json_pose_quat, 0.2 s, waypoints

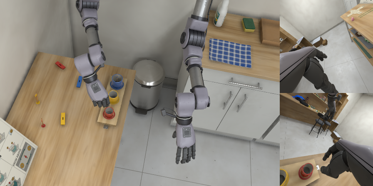R 328 -256 142, 5 11 -99, 90 43 10, 8, tips 15 30 124, 22 63 126, 5 44 74, -11 40 66, -27 37 59. L 621 28 202, 0 0 -100, -100 0 0, 96, tips 15 12 123, 26 -105 124, 5 -106 125, -16 -106 122, -40 -102 103. Base. Camera 1185 -339 1452, -56 16 -81, 15 98 10
{"right": {"position": [0.328, -0.256, 0.142], "rotation": [0.005, -0.531, -0.845, -0.059], "gripper": 0.008, "thumb": [0.015, 0.030, 0.124], "index": [0.022, 0.063, 0.126], "middle": [0.005, 0.044, 0.074], "ring": [-0.011, 0.040, 0.066], "little": [-0.027, 0.037, 0.059]}, "left": {"position": [0.621, 0.028, 0.202], "rotation": [0.000, 0.708, -0.706, 0.000], "gripper": 0.096, "thumb": [0.015, 0.012, 0.123], "index": [0.026, -0.105, 0.124], "middle": [0.005, -0.106, 0.125], "ring": [-0.016, -0.106, 0.122], "little": [-0.040, -0.102, 0.103]}, "base": [0.000, 0.000, 0.000]}

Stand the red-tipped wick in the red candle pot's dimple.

{"right": {"position": [0.331, -0.317, 0.143], "rotation": [-0.015, -0.726, -0.685, -0.054], "middle": [0.005, 0.044, 0.073], "ring": [-0.012, 0.040, 0.065]}, "left": {"position": [0.621, 0.029, 0.202]}}
